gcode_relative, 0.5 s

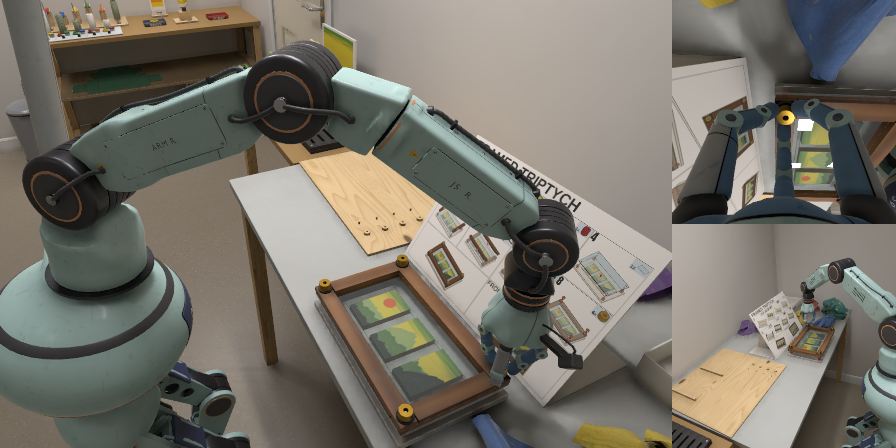R 481 -410 875, 0 0 -100, -88 47 0, 19, tips 0 -15 147, 17 9 147, -16 9 147. Base. Camera 63 -712 1478, 34 73 -59, 91 -42 -1

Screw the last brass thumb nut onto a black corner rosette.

G91 G1 X0.1 Y1.0 Z0.4 A0.0 B0.0 C40.4 S28.5
M100 (thumb) 0.0 -6.4 -0.4
M100 (index) 1.6 1.5 -0.1
M100 (middle) -3.6 2.6 -0.7
